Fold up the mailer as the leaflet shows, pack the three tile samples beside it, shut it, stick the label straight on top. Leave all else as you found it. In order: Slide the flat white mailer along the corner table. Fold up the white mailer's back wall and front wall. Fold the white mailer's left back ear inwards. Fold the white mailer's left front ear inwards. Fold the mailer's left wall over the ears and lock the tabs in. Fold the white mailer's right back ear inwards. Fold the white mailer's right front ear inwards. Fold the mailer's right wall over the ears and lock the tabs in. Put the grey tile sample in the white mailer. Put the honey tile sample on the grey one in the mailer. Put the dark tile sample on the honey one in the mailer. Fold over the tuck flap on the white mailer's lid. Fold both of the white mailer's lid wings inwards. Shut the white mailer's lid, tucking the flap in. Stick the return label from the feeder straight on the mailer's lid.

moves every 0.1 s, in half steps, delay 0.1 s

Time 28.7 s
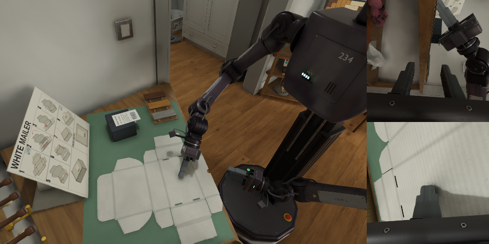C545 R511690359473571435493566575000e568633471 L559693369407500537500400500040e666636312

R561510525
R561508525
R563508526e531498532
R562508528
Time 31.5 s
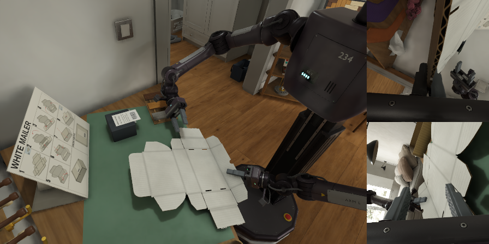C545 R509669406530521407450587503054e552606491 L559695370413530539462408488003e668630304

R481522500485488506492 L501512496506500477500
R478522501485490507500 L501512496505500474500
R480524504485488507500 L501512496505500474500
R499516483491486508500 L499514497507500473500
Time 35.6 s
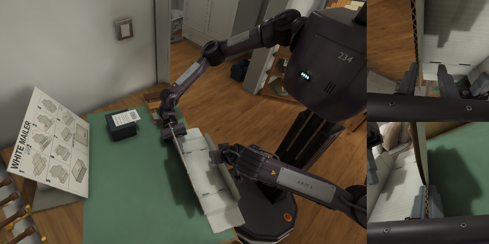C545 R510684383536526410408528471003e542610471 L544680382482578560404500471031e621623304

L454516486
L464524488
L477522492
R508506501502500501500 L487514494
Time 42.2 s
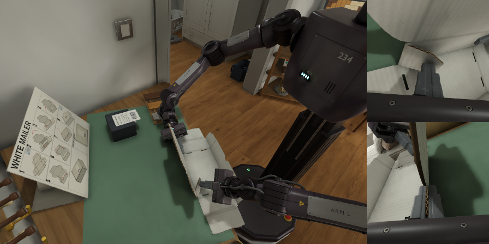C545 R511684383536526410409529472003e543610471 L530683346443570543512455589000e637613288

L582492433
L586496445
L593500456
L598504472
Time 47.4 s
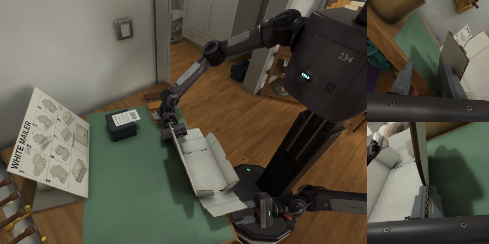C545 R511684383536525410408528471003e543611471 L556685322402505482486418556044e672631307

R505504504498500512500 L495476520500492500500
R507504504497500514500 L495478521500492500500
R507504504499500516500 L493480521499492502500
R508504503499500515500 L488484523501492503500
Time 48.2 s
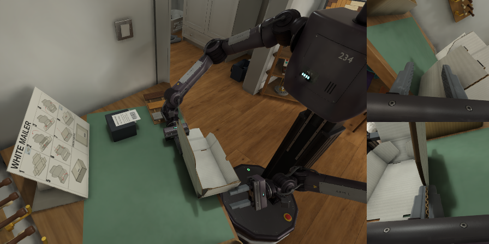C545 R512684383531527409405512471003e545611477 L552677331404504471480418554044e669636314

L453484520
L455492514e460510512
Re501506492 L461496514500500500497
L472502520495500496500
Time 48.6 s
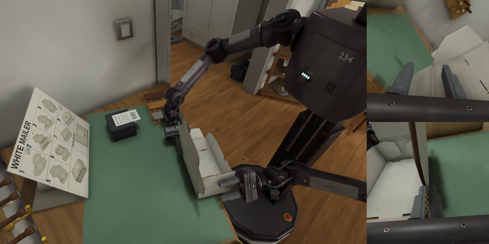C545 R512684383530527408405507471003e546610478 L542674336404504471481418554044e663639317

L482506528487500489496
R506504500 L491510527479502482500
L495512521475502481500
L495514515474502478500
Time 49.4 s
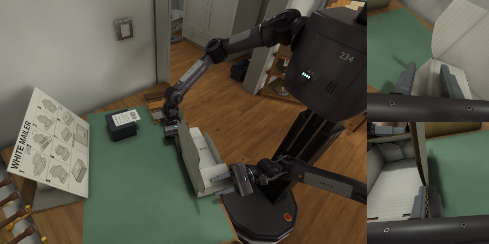C545 R511684384530528409404506471003e546611477 L537675341406519473467443576037e658638316

L497518509478506471500
L497518508479506470500
L498518506481506468500
L499518502484508467500
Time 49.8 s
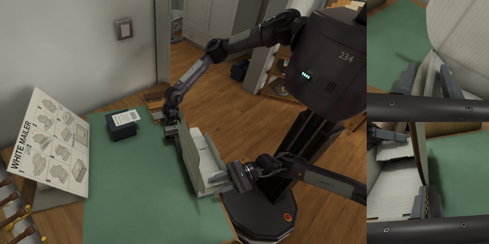C545 R511684384530528409404506471003e546611477 L537677343409532474463461584037e655637314

L501518498486510468500
L501518496486512468500
L499516497486512466500
L497516497488512466500
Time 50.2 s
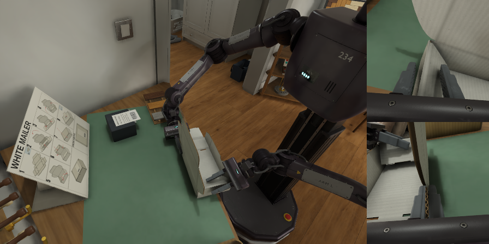C545 R512684384529527408404506471003e546611478 L536680344417551476463483591037e652636311

L496516499492512468500
L495518496495510466500
L493518496499508466500
L490520492503504465500
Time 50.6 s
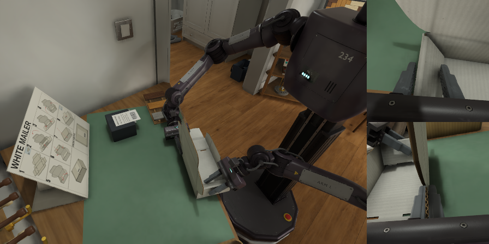C545 R512684383529527408404506472003e546611478 L534683344430568479469497595037e649635310

L489522490507502467500
L494514492507500479500
hold
hold
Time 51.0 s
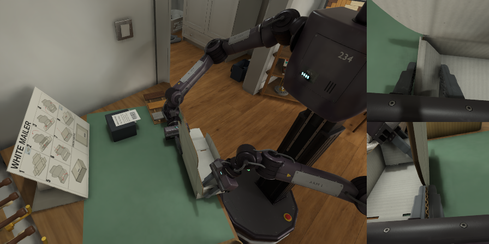C545 R512684383529527408404507472003e546611478 L532687343446583484471500596037e646640320

hold
hold
L504500495498500499489
L504500489498500499479
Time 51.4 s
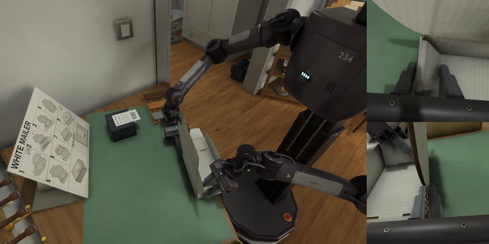C545 R512684383529527408404507471003e546611478 L532687343446583484471499596037e647640320

L505498487
L505498487500500500470
L506498489
L505500487
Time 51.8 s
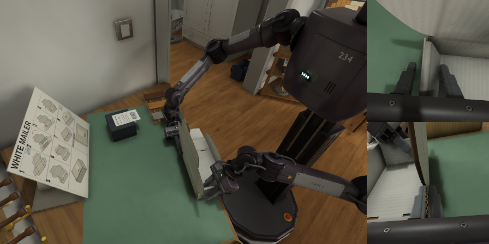C545 R512684383529527408404507471003e546611477 L532687341447583484471500596037e647640320

hold
hold
L503508499
L503514499500498500497
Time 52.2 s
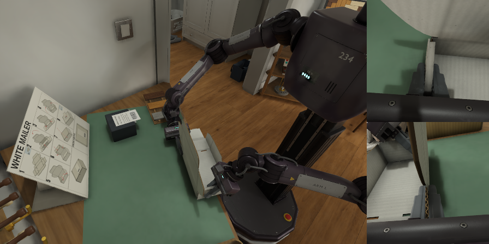C545 R512684383529527408404507471003e546611477 L533687340446583484472500596009e648640320

L503520499
L503526499500498500504
L503530499
L503536499
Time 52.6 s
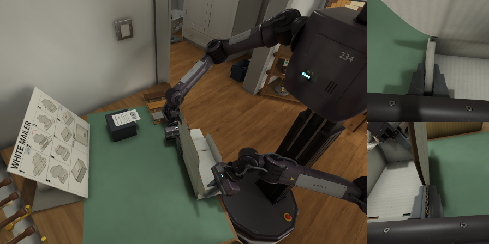C545 R512684383529527408404506471003e546611477 L533687340446583484472500596009e648640320

L503536499
hold
hold
hold
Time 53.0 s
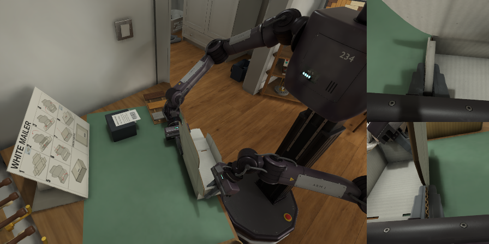C545 R512684383529527408404506471003e546611477 L533688340446583485472500596010e648640320

R502504505503498499500
hold
hold
hold
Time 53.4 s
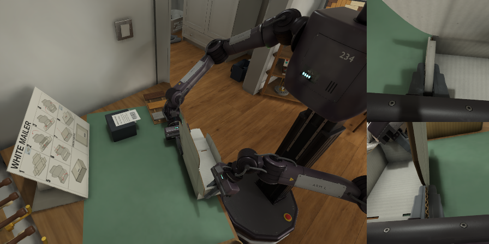C545 R512684383529527408404506471003e546611477 L533688340447583485472500596009e648640320

R500500500500500500500
hold
hold
hold
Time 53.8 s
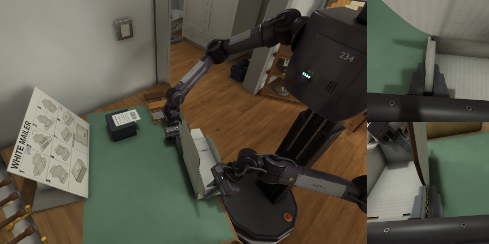C545 R512684383529527408404506472003e546611477 L533688340447583485472500596009e648640320

R500500500500500500527
hold
hold
hold
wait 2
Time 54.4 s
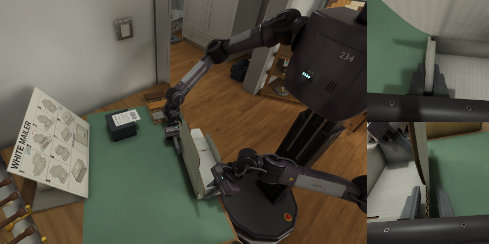C545 R512684383529527408404506472029e546611477 L533688340447583485472500596009e648640320

R495496513501498498500 L503524499
R486488554503498499500 L503510499
R474478588 L503502499
R471470598 L502500501
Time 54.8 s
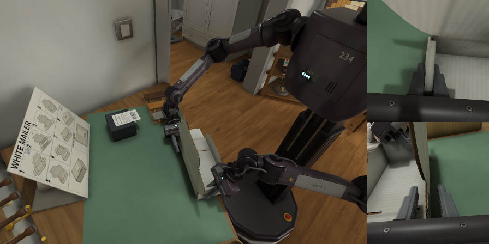C545 R511683386530527408405507471030e546609479 L533688340447583485472499596009e648640320

R475472585503502499496
R481482557508514494500 L502500501
R487490527516524491491
R490496509519526487500
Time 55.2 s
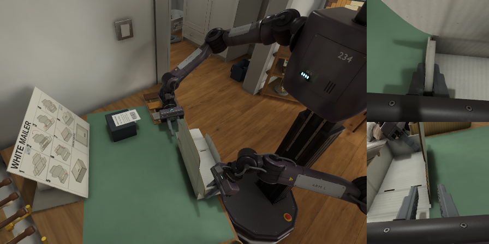C545 R504678406526530408403510476030e547602488 L533688340447583484471500596009e648640320

R491496501519528487486
R490498499519528487500
R490498499519528487495
R490498499519530487500
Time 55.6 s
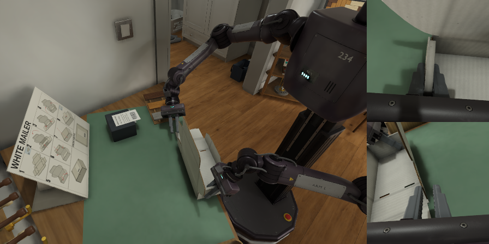C545 R502677407511542410402521498016e554601497 L533688340447583484471500596009e648640319

R492498499518530489500
R492498499520528490500
R492500499521528488489
R492502497519528487500e499490504
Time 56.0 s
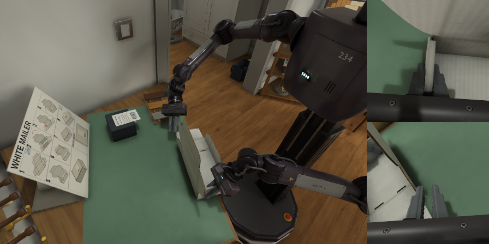C545 R499677407496555416407528523011e557597502 L533688340447583484471500596009e648640320

R495510484518528489500e493498496
R502526456515526493500e490524480
R520534448511520493500e494538475
R546526471508512496500
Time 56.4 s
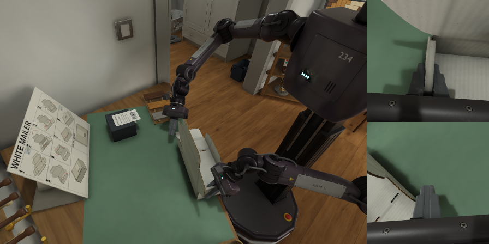C545 R498680403484566427417531546000e557598501 L533688340447583484471500596009e648640320

R567514495504506499500
R582506501
R584502489500504500500
R575500466500512500500
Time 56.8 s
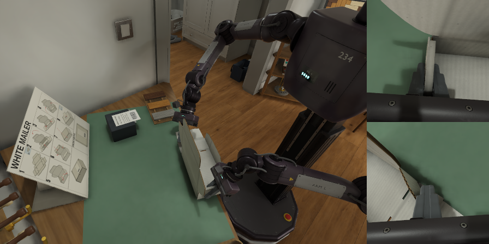C545 R508684399481569430420531552000e559598503 L533688340447583484471500596009e648640320

R559498444500522500500
R534498425500528500500
R508498420497532501500
R485498427497530501500
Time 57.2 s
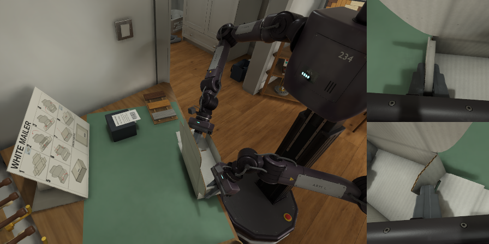C545 R522685391472569433427531562000e562605501 L533688340447583485471500596009e648640320

R478500448499524502500
R486498474499512502500
R504498508500498500500
R523498550500480500500
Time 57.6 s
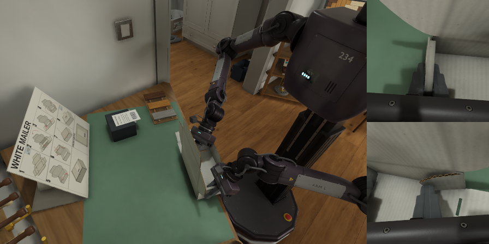C545 R519685377459568439441531575000e562615493 L533688340447583484470499596009e648640320

R532496585502470501500
R523492601503470499500
R516490601501478498500
R522486598
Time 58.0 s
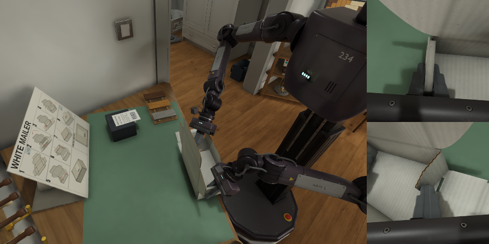C545 R524684393471569434429530563000e563601504 L533688340447583484471500596009e648640320

R541488592500496500500
R563494581
R577504554500498500500
R578512507500490500500
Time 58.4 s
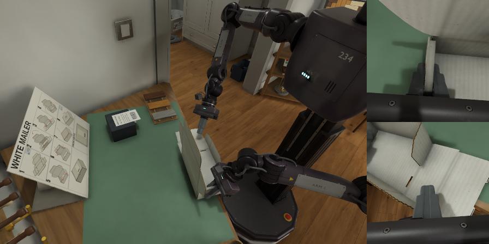C545 R530682411474569432426531560000e565580512 L533688340447583484471500596009e648640320

R555516470500484500500
R502512456502484501500
R459506454506484500500
R442500447511478498500
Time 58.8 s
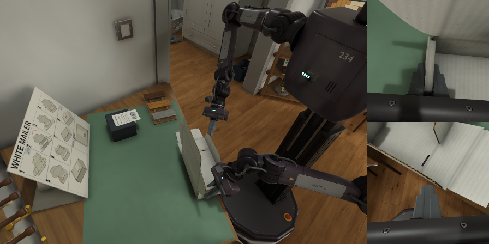C545 R542685410481569431420530553000e566584512 L533688340447583484471499596009e648640320

R449498438516472497500
R469498435518470498500
R495496435517468499500
R517496436515466501500
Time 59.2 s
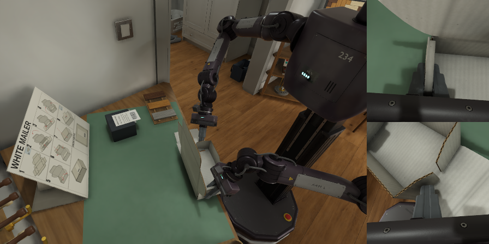C545 R532685398495577436412527539000e561597505 L533688340447583484470500595009e648640320

R536498443513466500500
R552500454510470501500
R549498468508478501500
R530498485504488499500
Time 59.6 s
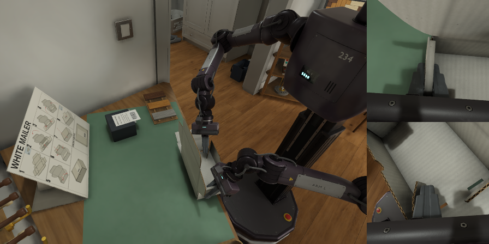C545 R538685386509582444405524519000e554607493 L533688340447583484471500596009e648640320

R499500504500502500500
R462500531494520500500
R441498554490532499500
R456496567487536500500
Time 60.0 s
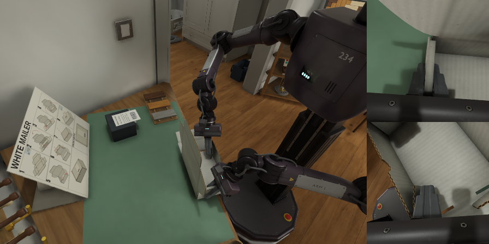C545 R537685386509582444405524520000e555606494 L533688340447583485471499596009e648640320

R484488573487536502500
R514476577486536504500
R529472571484536505510
R529480556482534504507
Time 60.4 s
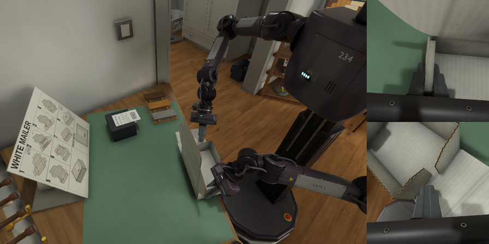C545 R533682402492576436413526542000e562591508 L533688340447583484471500596009e648640320

R522490541480532504512
R518500529480532504500
R516504520478532503509
R513506517478530503500
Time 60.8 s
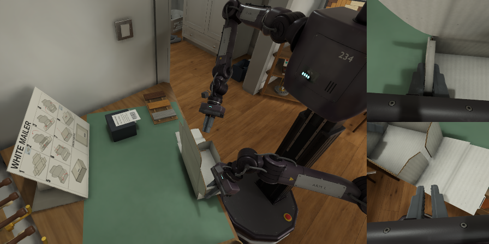C545 R538680413473566430426532559004e566579513 L533688340447583484471500596009e648640320

R513506517478530503522
R513506517477532505500
R514508515475532504508
R514508515476530502500
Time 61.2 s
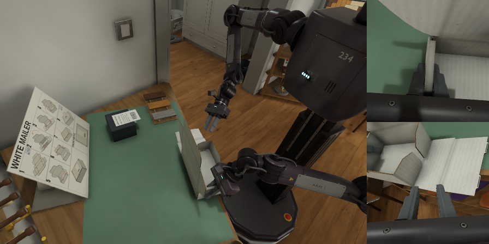C545 R540681417455554428440541568026e569585513 L533688340447583484471500596009e648640320

R512508515478530503506
R510510514478530503500e531562489
R510516514475530504504e534566486
R506522513473528504500
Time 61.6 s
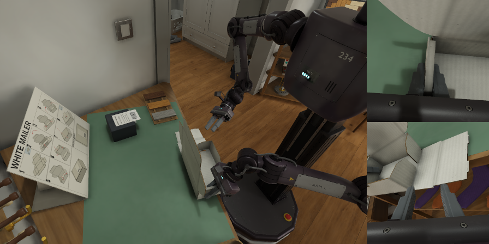C545 R543684420439540432455553572039e575598513 L533688340447583484471500596009e648640320

R502530511472526503500
R494538511471524505500
R493546508470522507500
R491548508470522507500
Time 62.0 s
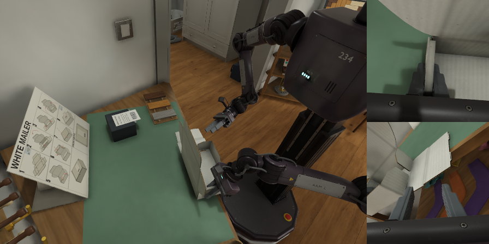C545 R543690423425524439468567567043e586613507 L533688340447583484471500596009e648640320

R484548503471520505500e565572440
R470544500473518504500e558564435
R466536499480516502500
R480518497491508501500
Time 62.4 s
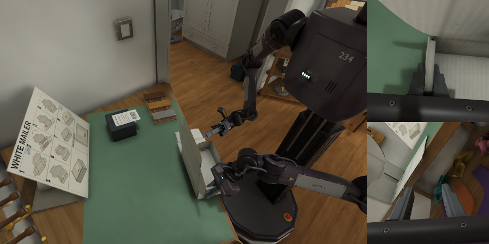C545 R539701424415508447474580554043e599629494 L533688340447583484471500596009e648640320

hold
hold
R502498501
hold
